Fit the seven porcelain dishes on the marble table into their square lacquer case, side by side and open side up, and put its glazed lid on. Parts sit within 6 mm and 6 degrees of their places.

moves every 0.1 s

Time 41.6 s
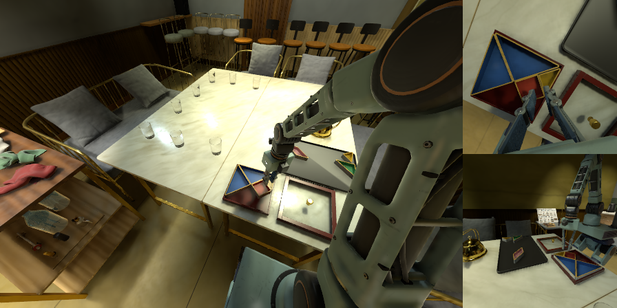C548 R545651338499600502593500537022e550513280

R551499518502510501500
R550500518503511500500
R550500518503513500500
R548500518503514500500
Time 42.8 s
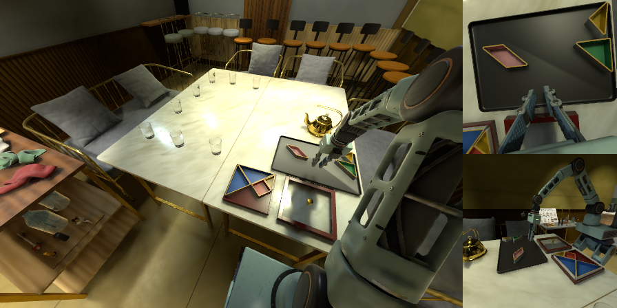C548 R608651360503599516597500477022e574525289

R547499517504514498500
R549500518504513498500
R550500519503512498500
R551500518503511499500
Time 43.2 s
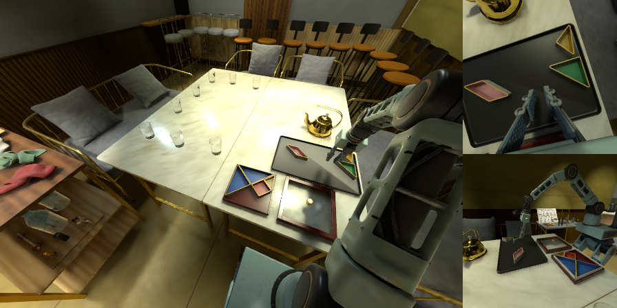C548 R632650369509598519590500456022e581533294

R552500519503509499500
R551500519502506498500
R551500519501504498500
R548501518501502499500
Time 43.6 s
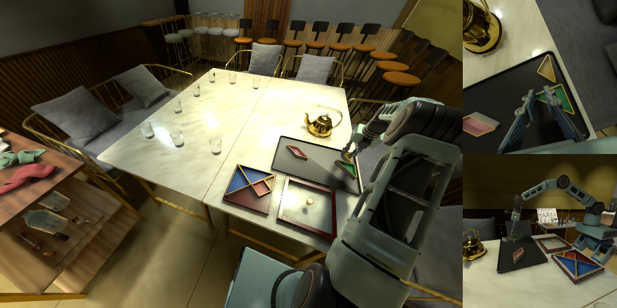C548 R652651376512597520586500449022e591548300

R543503516
R536504514
R525505510
R515506506
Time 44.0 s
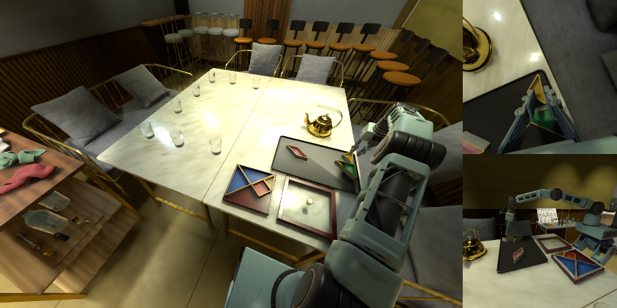C548 R668653381512597520586500448022e601569303

R507505504
hold
R501500501
hold
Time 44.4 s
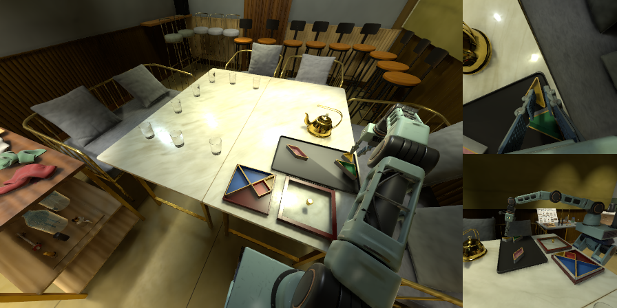C548 R669654382513597521586500448022e602573303

hold
hold
R500504499
R501510498500501500500
R501515499
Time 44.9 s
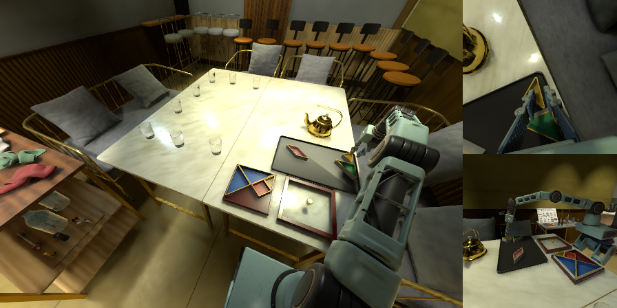C548 R670656381513597521585500448022e602573303

R500517499
R500514500
R500510500
R500505500
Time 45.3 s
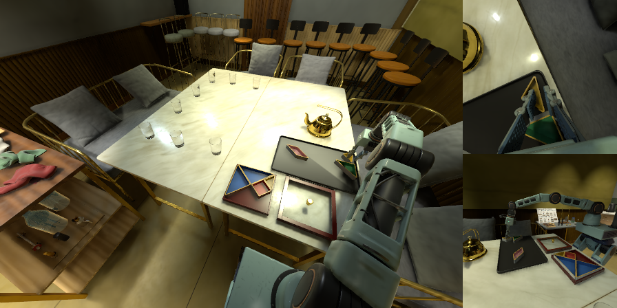C548 R670662381513597521585500448022e602576304

hold
hold
hold
R500500500500500500478
hold
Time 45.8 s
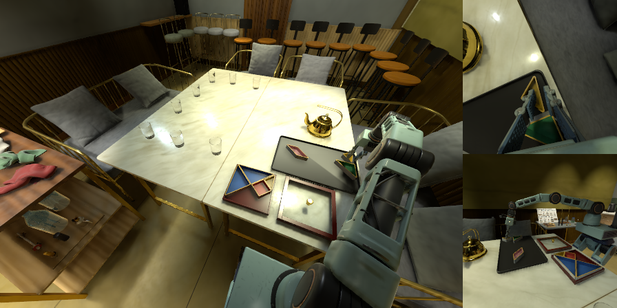C548 R670663381513597521585500448022e602576304

hold
hold
hold
hold
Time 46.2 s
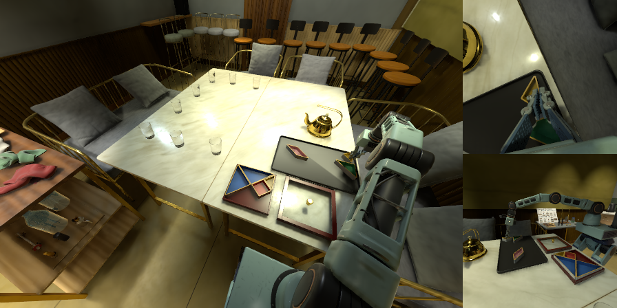C548 R670663381513597521585500448002e602576304

R500496500
R500489500
R499480500
R497473499
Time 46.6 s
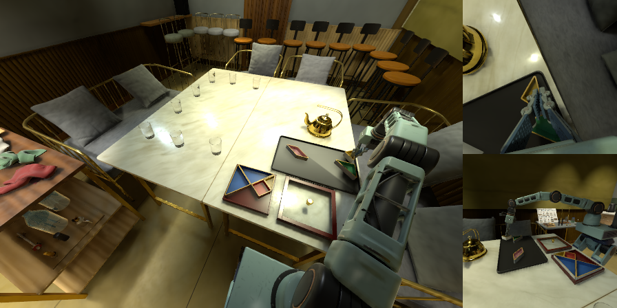C548 R669657381513597521585500448002e602573303

R488473496500501500500
R475479491500502500500
R464487487499504500500
R455493483499507501500
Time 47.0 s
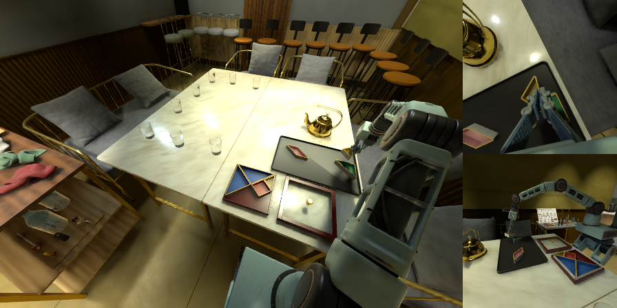C548 R658648377514597520583500444002e594553301

R450497482499510501500
R448500481499513501500
R448501480499515501500
R450501480499516501500
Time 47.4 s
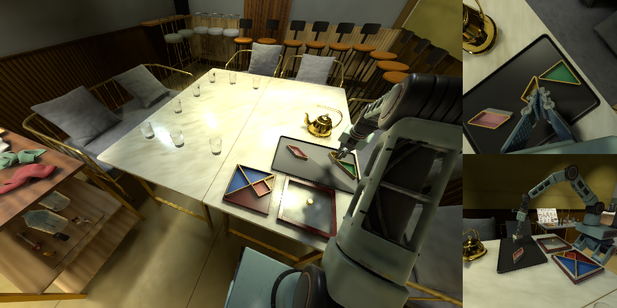C548 R635648369518597517570500428002e578535298

R451501481499518501500
R450501482499519501500
R450501483499520501500
R450500482499521501500
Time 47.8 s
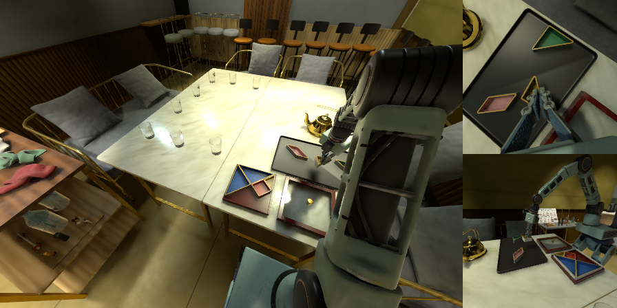C548 R616648362521597512549500413002e560526297

R452500482499521500500
R451501482499521500500
R451501482499521501500
R451501482499520501500
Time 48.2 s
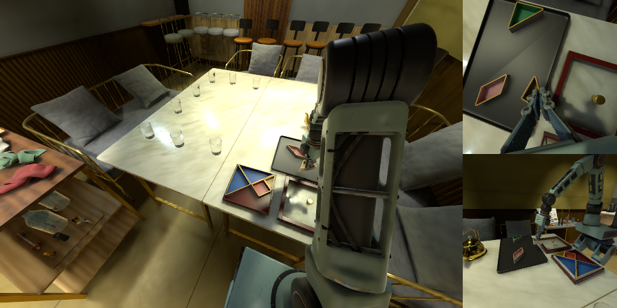C548 R592648354524597504516500401002e542522295

R451500482500520501500
R449500482500520500500
R449500482499519500500
R450501482499517501500
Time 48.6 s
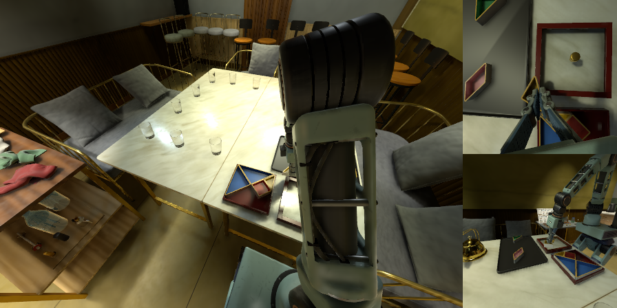C548 R570648346524597497487500401002e527520290

R449501481500515501500
R449500481500513501500
R449500482499511500500
R450500482499508500500
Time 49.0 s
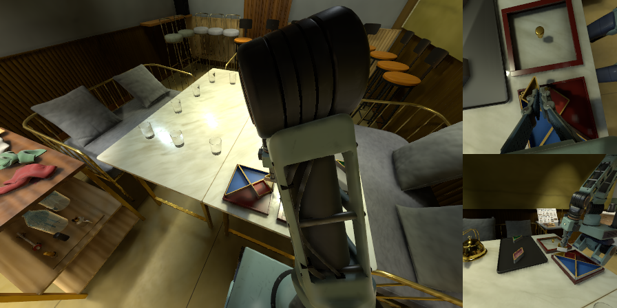C548 R550648339524597493470500405002e516519283

R450500482499505501500
R452501482
R457503485500501501500
R464505487
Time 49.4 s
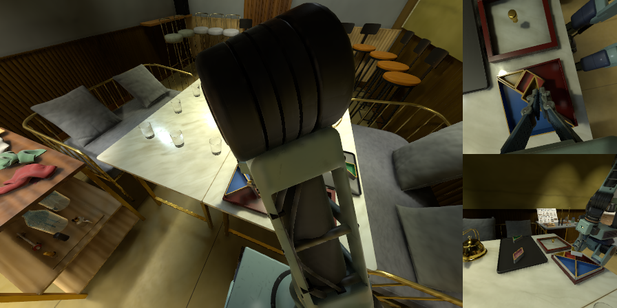C548 R529649332523597492466500406002e508518276

R473507490
R484508494
R493507498
R498504499
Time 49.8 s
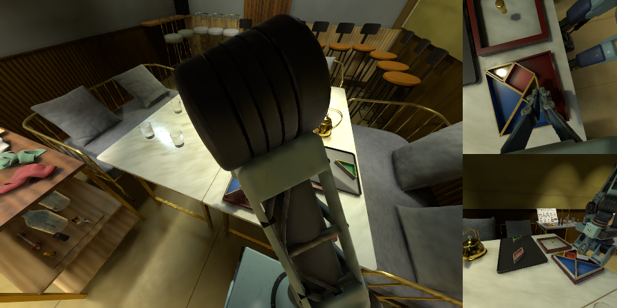C548 R521652329523597492466500406002e505519275

hold
R500500500
hold
hold
R500502500499500498500
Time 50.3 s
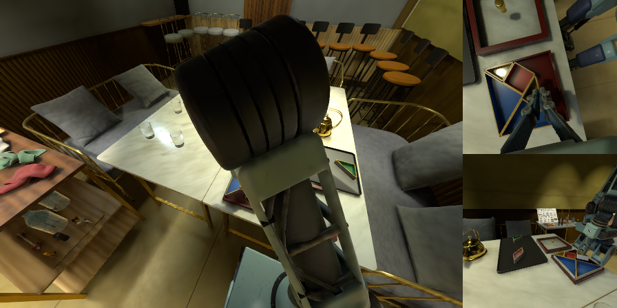C548 R521652329522597492466500406002e505519275

R501504500498500498500
R501508501
R501512500
R500515500
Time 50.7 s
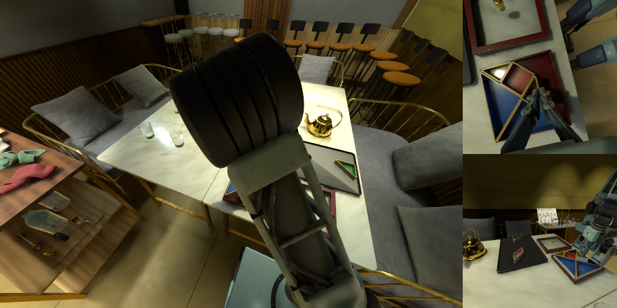C548 R521656329524596490466498406002e502522278

R500515501
R501512501
R501508502
R501504501
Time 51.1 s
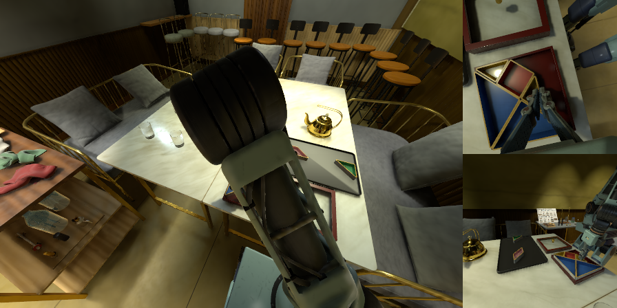C548 R522661330524597490466499406002e501525281

R500502501
R500501500500500499500
hold
hold
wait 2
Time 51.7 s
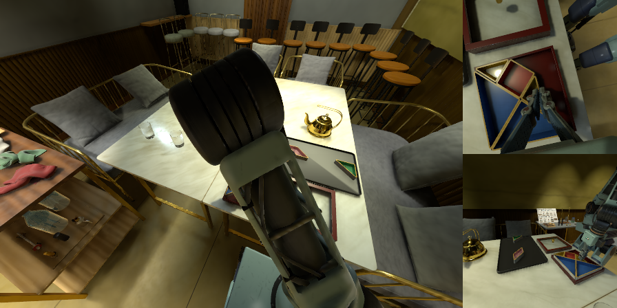C548 R522661330525596490466499406002e500525281

R500501500500500500516
hold
hold
hold
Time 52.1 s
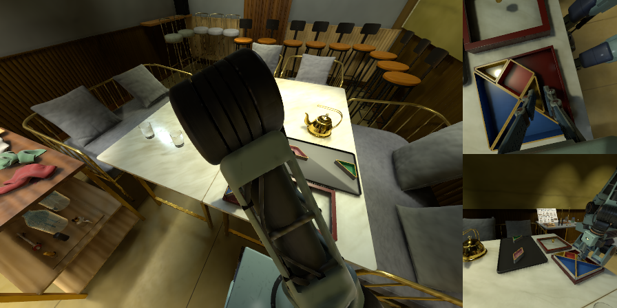C548 R522662330524596490466499406022e500526281

R500496500
R500489500
R504483503
R510480507
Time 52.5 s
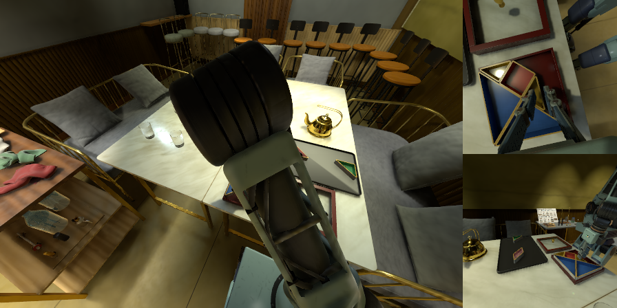C548 R522658330524596490466499406022e502523279

R520482515500500501500
R531488523501501502500
R539494530501501503500
R543497532502501504500
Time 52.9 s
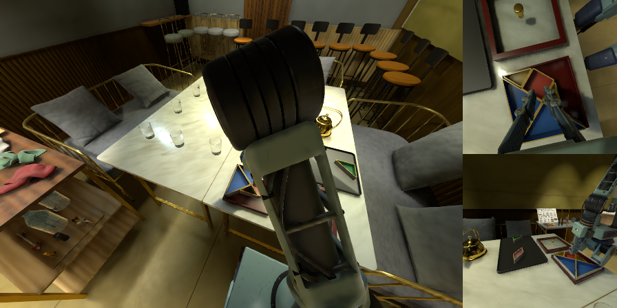C548 R532652338522597491465499406022e510522284

R543499533503501505500
R544500533503500506500
R544500533503500506500
R544499533503501506500
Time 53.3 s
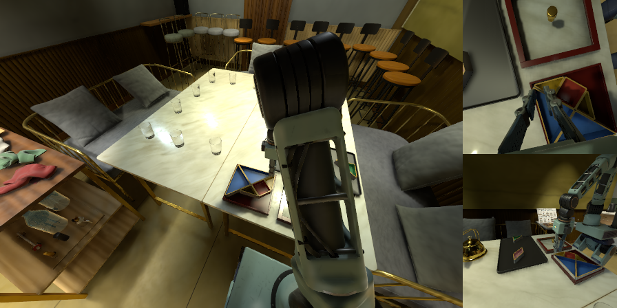C548 R554652353513599494464499407022e523525294

R543500533503501506500
R544500534504501506500
R543500533504501505500
R543499532503501504500
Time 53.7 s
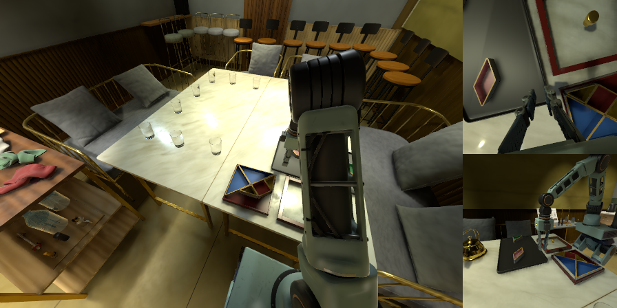C548 R573652368504600498463499407022e538531304

R543500532502500503500
R540502530502500502500
R535503527
R529504522
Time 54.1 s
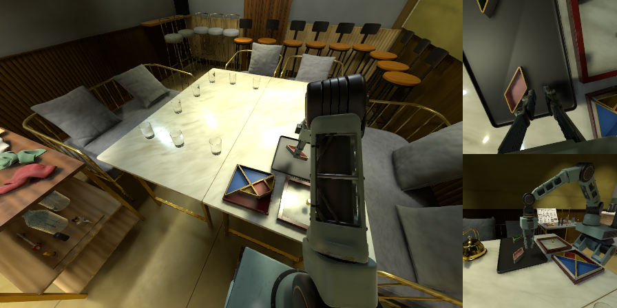C548 R589652379500600499462499407022e551543313

R520506515501500500500
R512508509
R505506504
R502502502
